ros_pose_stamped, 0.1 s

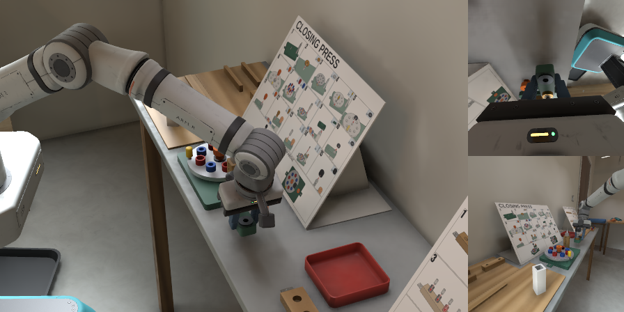R 658 -210 45, -13 35 -93, -93 -36 0, 33. Camera 666 -1383 991, -2 83 -56, 100 1 -2
pose: {position: {x: 0.6582, y: -0.2101, z: 0.0446}, orientation: {x: -0.808, y: 0.557, z: 0.159, w: 0.110}}
gripper: {position: 0.0332}

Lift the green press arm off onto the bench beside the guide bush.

pose: {position: {x: 0.6585, y: -0.2102, z: 0.0268}, orientation: {x: -0.808, y: 0.556, z: 0.160, w: 0.111}}
gripper: {position: 0.0000}
